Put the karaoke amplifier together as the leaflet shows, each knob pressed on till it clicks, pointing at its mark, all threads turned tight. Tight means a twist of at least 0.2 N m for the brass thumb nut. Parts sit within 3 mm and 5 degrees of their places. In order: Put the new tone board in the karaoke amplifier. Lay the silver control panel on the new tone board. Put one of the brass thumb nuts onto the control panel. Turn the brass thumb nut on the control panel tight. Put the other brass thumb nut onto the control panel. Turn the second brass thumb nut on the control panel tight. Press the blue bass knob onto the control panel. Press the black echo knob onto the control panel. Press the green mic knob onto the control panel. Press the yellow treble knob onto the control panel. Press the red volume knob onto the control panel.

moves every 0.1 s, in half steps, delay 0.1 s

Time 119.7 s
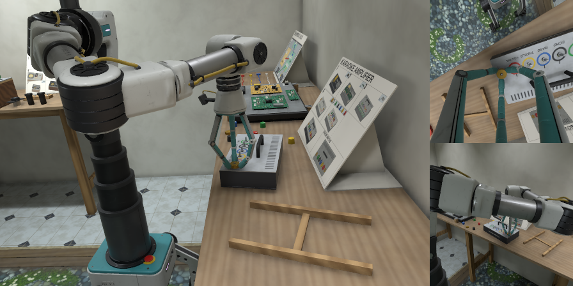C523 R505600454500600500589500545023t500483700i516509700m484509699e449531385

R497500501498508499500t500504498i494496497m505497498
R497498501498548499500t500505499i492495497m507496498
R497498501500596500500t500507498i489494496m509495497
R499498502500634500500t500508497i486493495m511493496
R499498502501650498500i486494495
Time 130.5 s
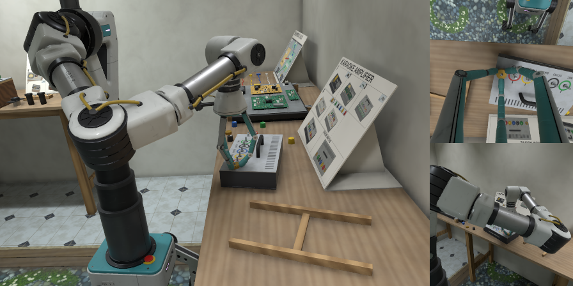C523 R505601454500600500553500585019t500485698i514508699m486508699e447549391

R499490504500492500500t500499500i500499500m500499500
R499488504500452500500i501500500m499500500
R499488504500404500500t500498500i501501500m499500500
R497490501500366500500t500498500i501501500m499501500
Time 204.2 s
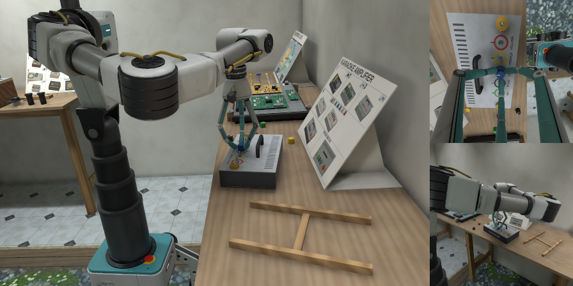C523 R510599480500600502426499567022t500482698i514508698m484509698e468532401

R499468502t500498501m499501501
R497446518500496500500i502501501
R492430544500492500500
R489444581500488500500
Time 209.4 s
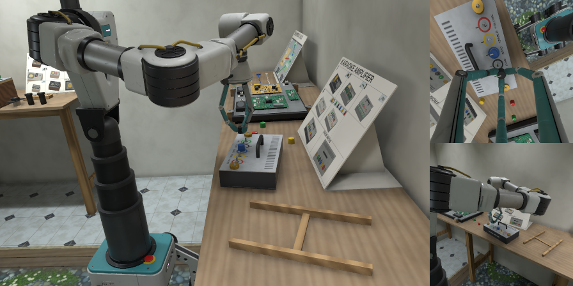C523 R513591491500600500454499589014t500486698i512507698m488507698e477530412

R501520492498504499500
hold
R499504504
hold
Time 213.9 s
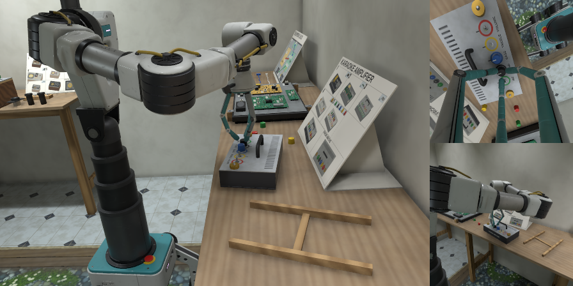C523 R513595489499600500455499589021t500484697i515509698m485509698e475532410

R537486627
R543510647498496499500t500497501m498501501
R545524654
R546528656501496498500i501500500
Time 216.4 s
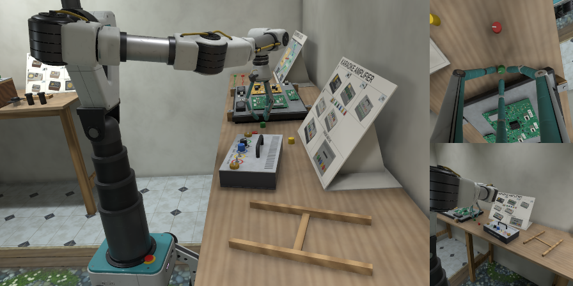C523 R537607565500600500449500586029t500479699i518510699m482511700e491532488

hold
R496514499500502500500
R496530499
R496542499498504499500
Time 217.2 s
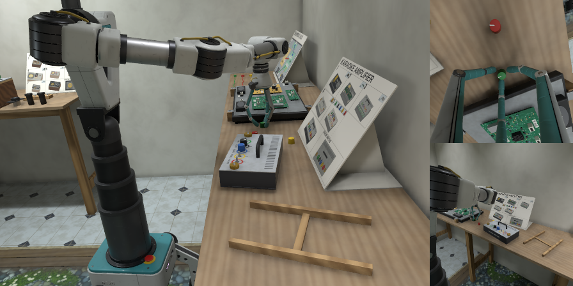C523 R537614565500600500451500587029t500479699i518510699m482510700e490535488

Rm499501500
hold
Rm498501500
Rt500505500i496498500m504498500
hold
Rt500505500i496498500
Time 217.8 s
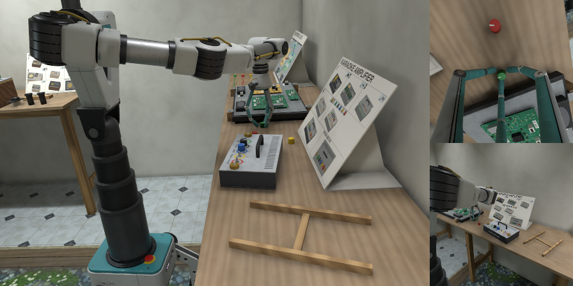C523 R537615565500600500451500587024t500482699i516509699m484509699e490536488

Rt500503499i496498499m504498499
Rt500510496i487493495m513493495
Rt500517494i479488491m521488491
R497496501t500517494i478487490m522487490
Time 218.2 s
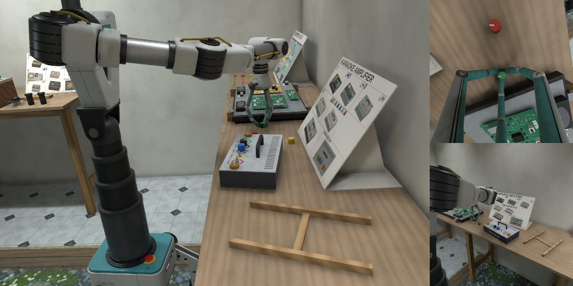C523 R537615565500600500451500587016t500486698i513508699m488507699e490535488

R498490499t500517494i477485490m523487490
R497480497m522488490
R498468495t500516494i478485490m521488491
R496456494
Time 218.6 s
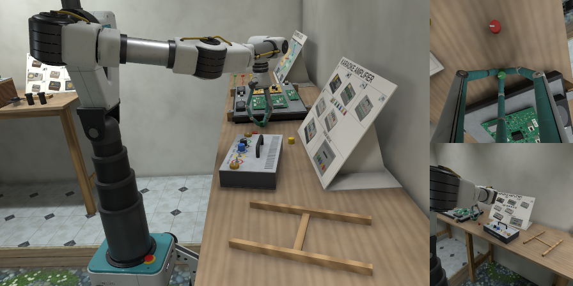C523 R537613564500600500451500587015t500487698i513508699m488507698e491535488

R496444494
R487438472
R476438433500502500500
R464446392500506500500
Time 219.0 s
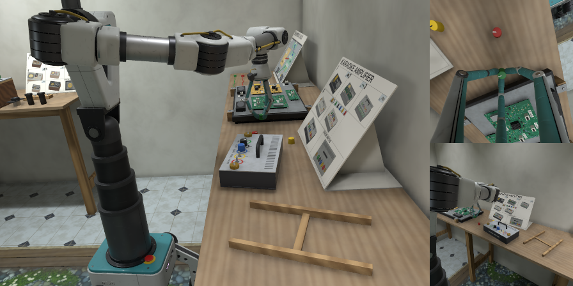C523 R536604562500600500451500587015t500487698i513508699m488507698e492531485

R455454363500508500500
R450460349499510502500
R447464345501510503500
R446464343499510502500
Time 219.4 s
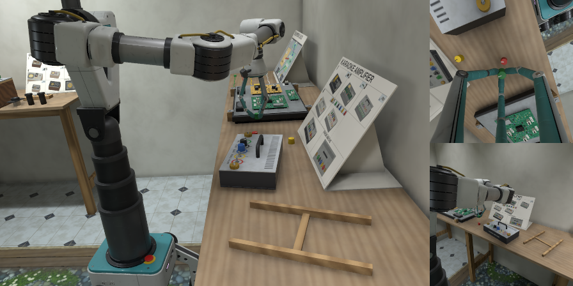C523 R529597540501600500455500589015t500487698i513508699m488507698e494531461

R445466345499510502500
R447466347499510504500
R450468351499508504500i479485490m521489491
R455482370499506504500
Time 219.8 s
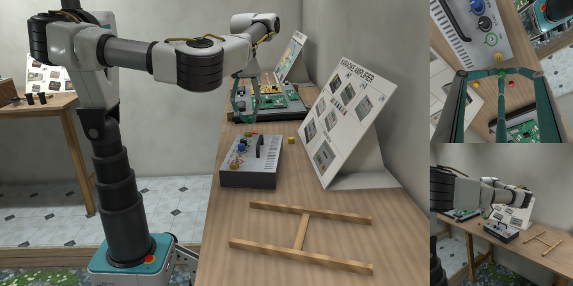C523 R521591514501600501460500592015t500487698i513508699m488507698e489530435

R467506402
R478524440497504501500
R488530474
R495522492
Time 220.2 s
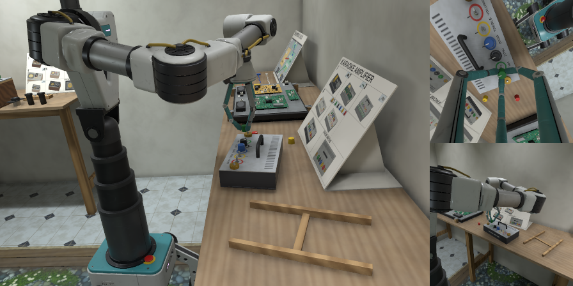C523 R516592498500600500463500593015t500487698i513508699m489507698e481530418

R497512501499500502500
Ri478484490m521489491
hold
hold
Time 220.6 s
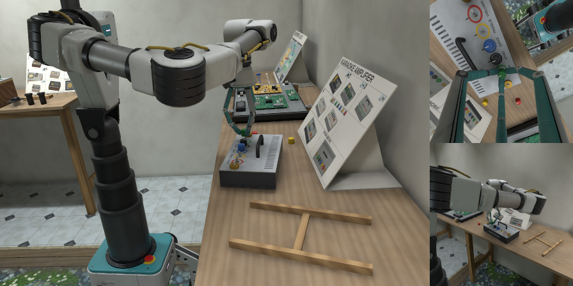C523 R515595497500600500463500593015t500487698i513507699m489507698e480532417

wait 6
Rt500515495i477485490
hold
hold
R500502504502498501500
R500506504504496501500i478486490m520488491
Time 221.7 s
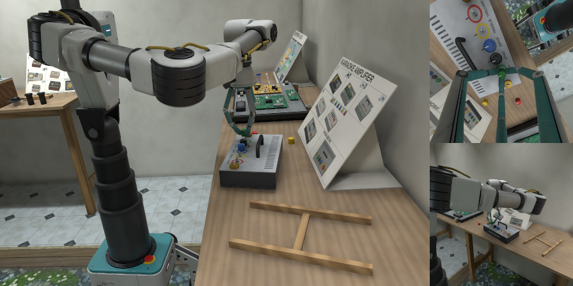C523 R515595497500600500463500593015t500487698i513507699m489507698e480532417

R500508504
R499510502
R499510502
R499514502
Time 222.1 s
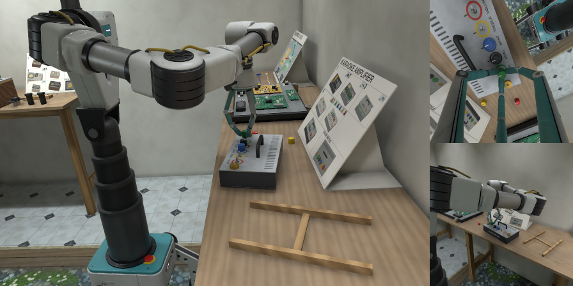C523 R516596498499600502461498592015t500487698i513508699m489507698e479533416

R499516502
R497518503
R497518503
R497518503
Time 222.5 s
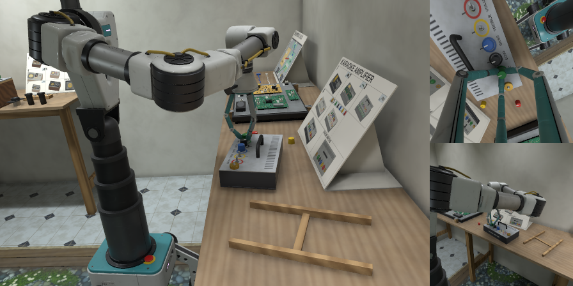C523 R516599498499600502461498592015t500487698i513508699m489507698e479534416

R497518501
R497520501i478484490m521489491
Rt500517494i476484489m522488490
Rt501518494i475483488m524488490
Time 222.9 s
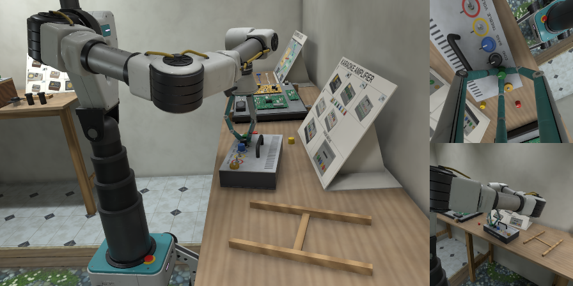C523 R516600498499600502461498592015t500486698i513507698m489506698e479535416

R497508501t500520493i474485489m524486489
R497498501t500521492i473485488m525486488
R497492501
R497490501
R497490501
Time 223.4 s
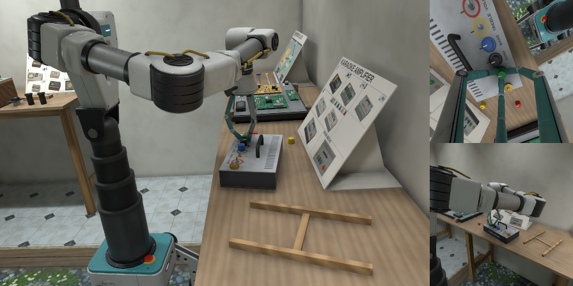C523 R516600498499600502461498592015t500487698i513508698m489506698e479535417

R497490501
hold
hold
Rt500510497i487492495m513493495
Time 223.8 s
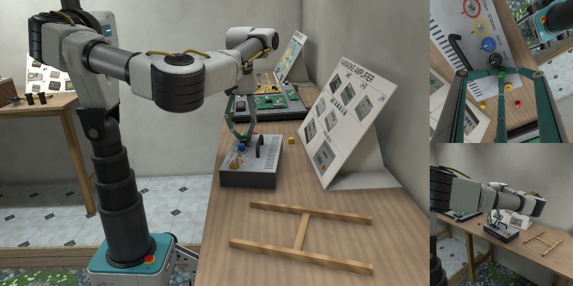C523 R516600498499600502461498592015t500487698i513508698m489506698e479535416

Rt500499500i500499500m500499500
Ri501500500m499500500
Rt500499500i501501500m499501500
Rt500498499i501501499m499501499
Ri502501499m499501499
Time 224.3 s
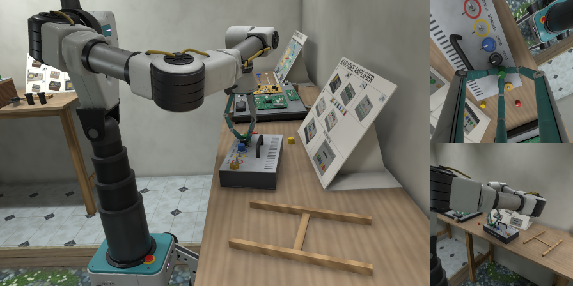C523 R516599498499600502461498592019t500485698i515509699m487508699e479534416

Rt500497500m498501500
Rm499501500
R499488504t500497501i501501501m497502501
R499466504t500497501i502501501m497502501
R517448513
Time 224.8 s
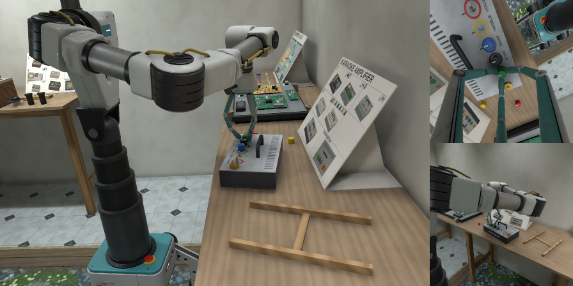C523 R516599498499600502461498592025t500481698i517510698m484509698e479534416

R545442528498504499500
R580458548498510499500m499501500
R608484564498514499500
R625508575498516499500
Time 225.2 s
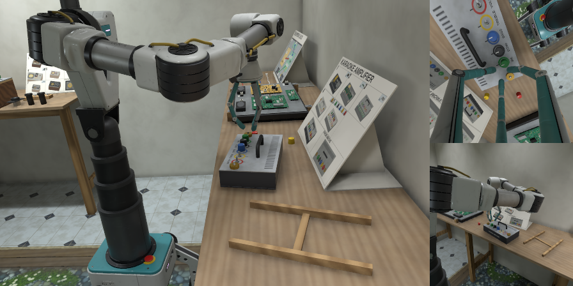C523 R522591501499600502463498593029t500479699i518511699m482511699e483530421

R633522578499516497500
R629536577499518497500
R619554569498516495500
R593566554498514495500
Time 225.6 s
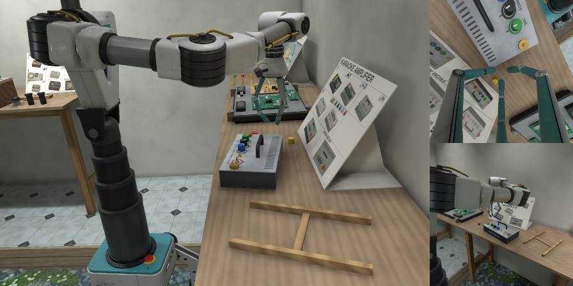C523 R543593513498600501472499596030t500479699i518511699m481511699e491528441

R559570535
R530560518500506496500
R511544506
R504526501
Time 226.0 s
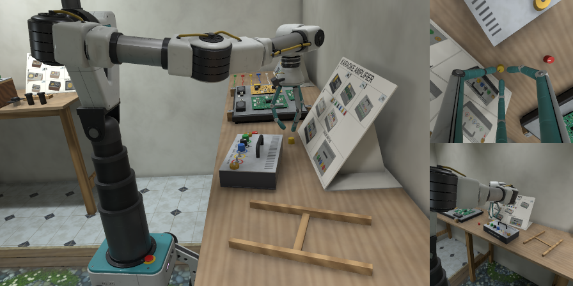C523 R556604520499600500478500598030t500479699i518511699m481511699e494531456

R499512502
hold
hold
hold
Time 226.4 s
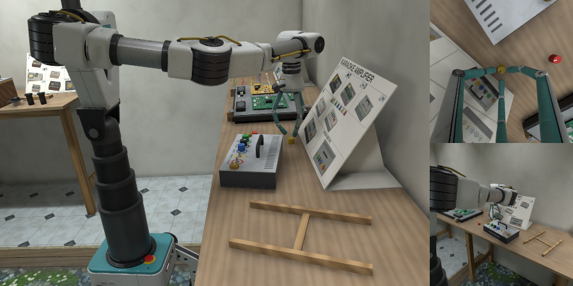C523 R556608520500600500479500598030t500479699i518511699m481511699e493532456

hold
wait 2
R497512501
R496528500
R494538500
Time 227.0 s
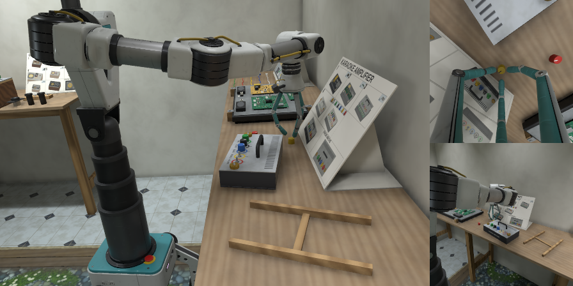C523 R556609520500600500479500598030t500479699i518511699m481511699e493532456

R496534500
R497520501
hold
hold
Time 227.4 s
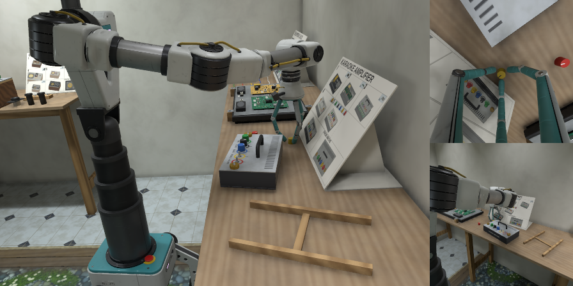C523 R556614520500600500479500598030t500479699i518511699m481511699e493535457

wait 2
Rt500503500i497498500m503497500
hold
Rt500503500i496498500m504498500
Rt500503500i496498500m504498500
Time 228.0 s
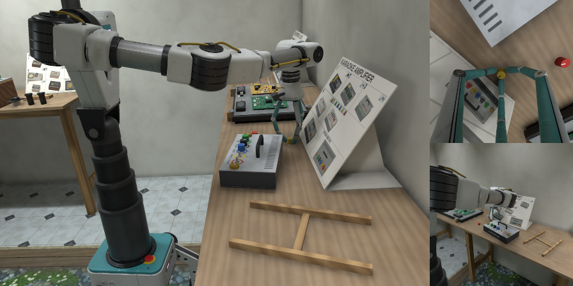C523 R556614520500600500479500598025t500481699i516510699m484509699e493536457

Rt500503500
Ri496497499m505497499
Rt500512496i483490493m517490493
Rt500522491i472484486m528484486
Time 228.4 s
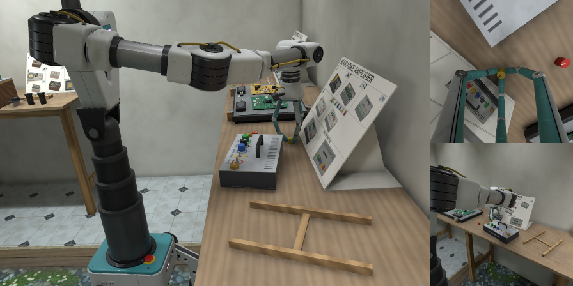C523 R556614520500600500479500598019t500484699i514508699m487508699e493535457

R497486501
R497466501t500518493i474486488m525486488
R494432498i474485488m526486488
R488400491500502500500t500518493i473484487m527485487
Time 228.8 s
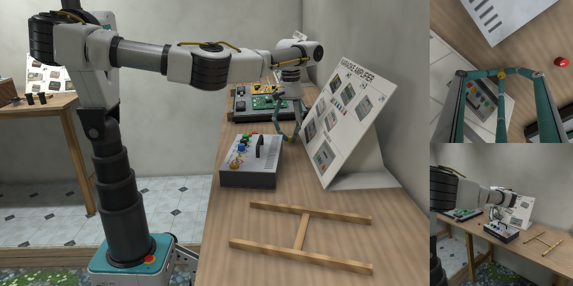C523 R556613520500600500479500598015t500487697i512507698m488506699e493535456

R471382474500504500500
R447384448500506500500
R420406423499506502500
R400436402499508502500
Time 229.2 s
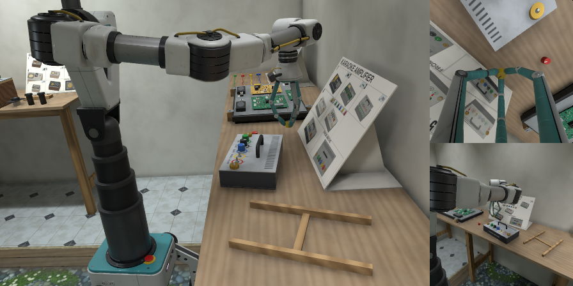C523 R552596517501600500480500598015t500487697i512507698m488506699e493528449

R389462392499508502500
R385480386499508502500
R385486386499508502500i472485487m528486487
R383490385499508504500
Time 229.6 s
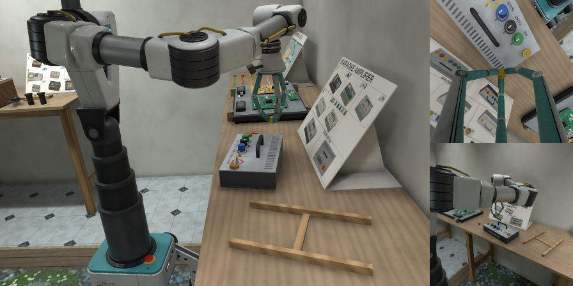C523 R536587499502600500485500599015t500487697i512507698m488506699e486526425

R386494388499508504500
R388504394499506504500
R407520411499506502500
R435538439
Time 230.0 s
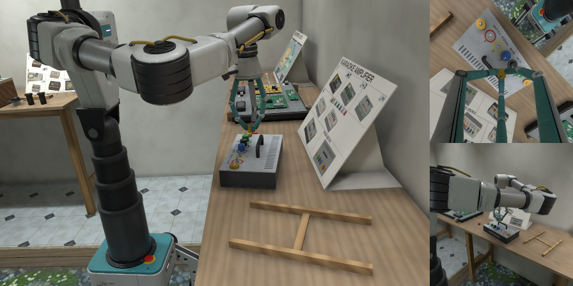C523 R517586480501600500489500599014t500487697i512507699m488507699e472528405

R463544469
R483540487
R494526498
R497512501499500502500
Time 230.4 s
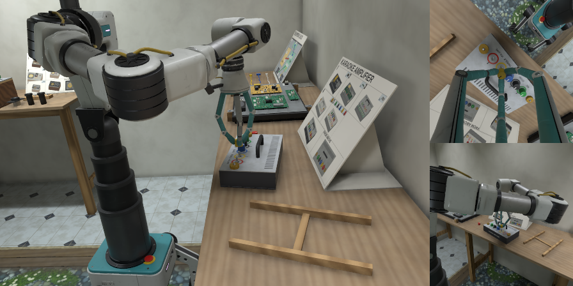C523 R509593472501600500491500600014t500487697i512507699m488507699e463531396

hold
hold
hold
hold
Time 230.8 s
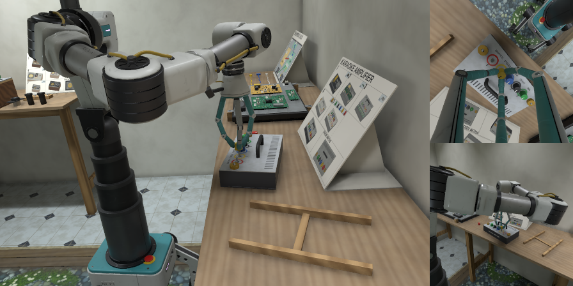C523 R509595472500600500491500600014t500487697i512507699m488507699e463531396

hold
Rt500517494i471486486m529486486
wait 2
R498502499507502498500
R498506499511504498500
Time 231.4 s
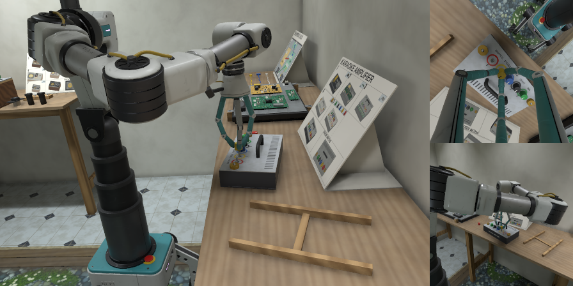C523 R509595472500600500491500600015t500487697i512508698m488507699e463531396

R499510497
R498510499
R499510502
R499512504500502500500
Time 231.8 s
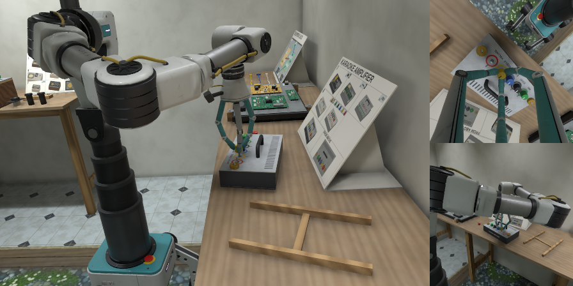C523 R509597471501600505492495600015t500487697i512508698m488507699e460533394

R499514504
R499516504
R499518502m529487486
R497520501
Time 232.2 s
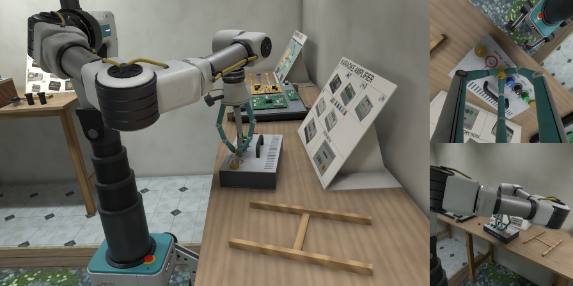C523 R509599472501600505493495600015t500487697i512508698m488507699e460534394

R497518501
R497520501t500518494i470485486m531487486
R499520502t500519493i469484485m532486485
R499516502t500522491i469482485m531482485
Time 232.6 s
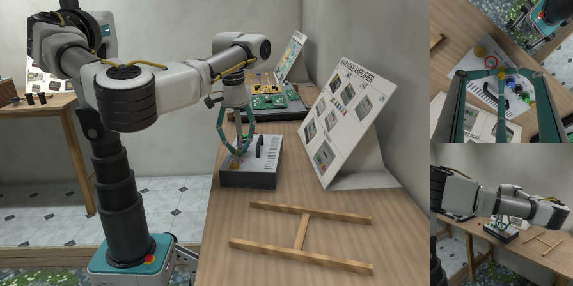C523 R509600472501600505493495600014t500487697i512507698m488507698e460534394

R499508502
R497500501t500523491i468481484m532482484
R497494501t500525490i466480482m534481482
R497490501i465480482m535481482
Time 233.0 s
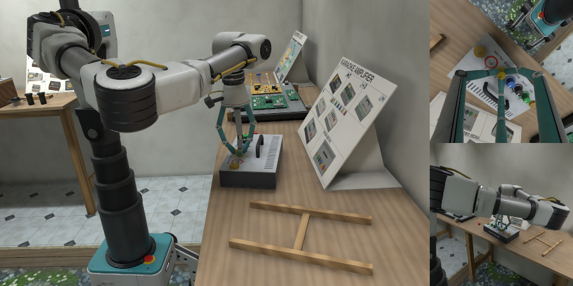C523 R509600472501600505493495600014t500487697i512507698m488506698e460534394

hold
hold
hold
Rt500513496i482490493m518490493
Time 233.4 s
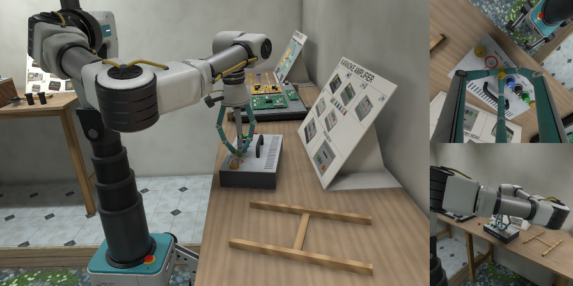C523 R509600472500600505493495600014t500487697i512507698m488506698e460534394

Rt500500499i500500501m500500501
Rt500499500i501500500m499500500
Rt500499499i501500499m499500499
Rt500499500i501500499m499500499
Rt500498500i501501499m499501499
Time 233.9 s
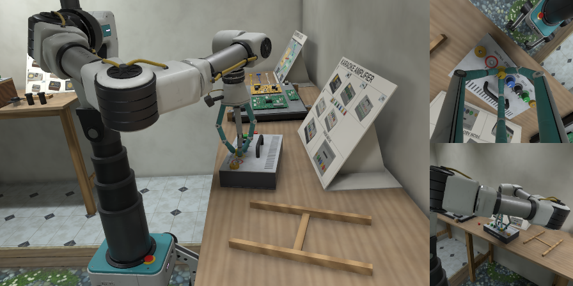C523 R509599471501600505493495600019t500485697i514508699m486508699e460534394

hold
R499498504t500499500
R499486504t500499501i503501501m498502501
R499466504500498500500t500497501i503502501m497502501
R503448520500492500500t500497502m497502501
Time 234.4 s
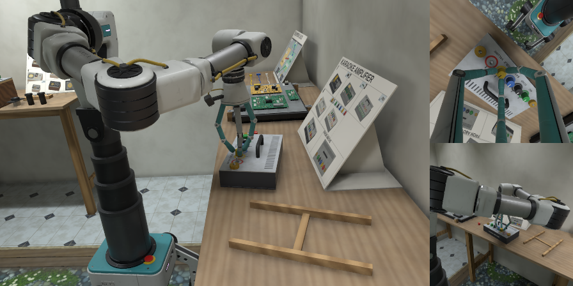C523 R509598471501600505493495600024t500482698i516509698m484509698e460534394

R511438551498482499500t500497502i502501501
R521450591498472499500t500498501
R532474625498460499500
R537500646496450500500
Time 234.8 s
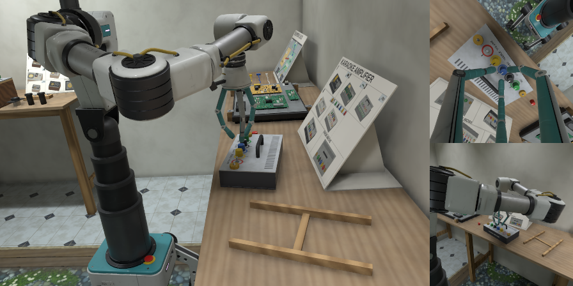C523 R511589480500600505483495598030t500479700i519511700m482511699e466531399

R538512653496444499500
R537516657496440499500
R537516655497438497500
R537516655497436497500
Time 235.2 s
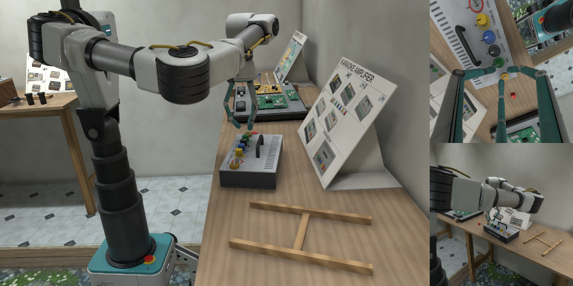C523 R517591505499600502453497588030t500478699i519511700m482511699e482532420

R537518655497438497500
R536526648499442497500
R532544636499450497500
R524558605499460497500
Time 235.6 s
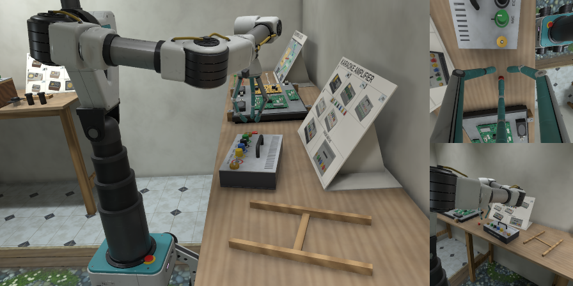C523 R524595530499600500425499566030t500478699i519511700m482511699e492531445

R515566568500472496500
R508556535501482496500
R501542513
R499524504
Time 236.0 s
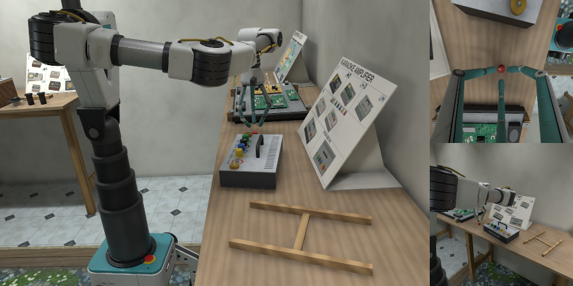C523 R527605541500600500415500553030t500478699i519511700m482511699e493534459

hold
hold
hold
hold
R499500504
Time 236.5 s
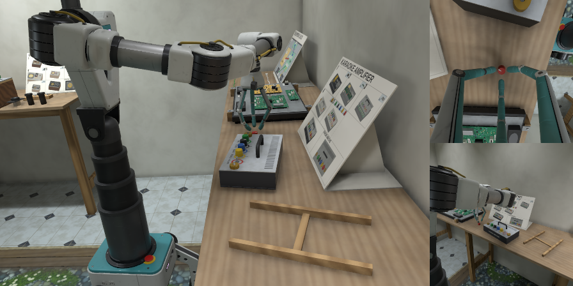C523 R527608541500600500415500553030t500478699i519511700m482511699e493535459

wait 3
R497498501
hold
hold
R497514501500502500500
R497528501500504500500
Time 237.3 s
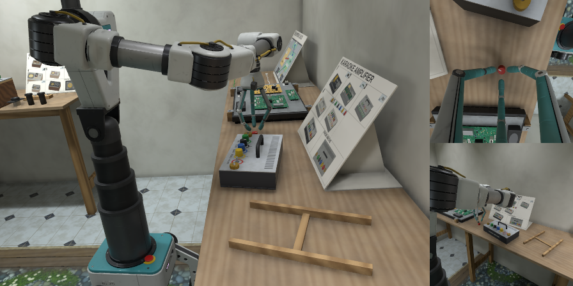C523 R527608542500600500415500553030t500478699i519511700m482511699e493535459

R497538501
R497534501
R499522502
hold
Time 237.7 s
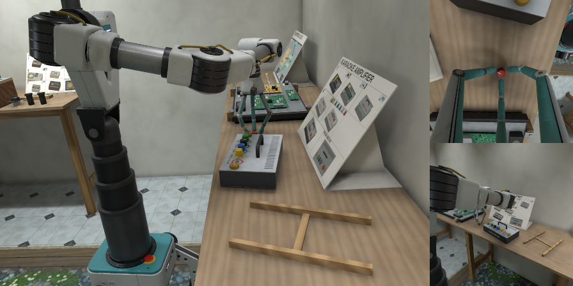C523 R527613541500600500416500554030t500478699i519511700m482511699e492538459

hold
hold
hold
Rt500505500i495497500m503498500
hold
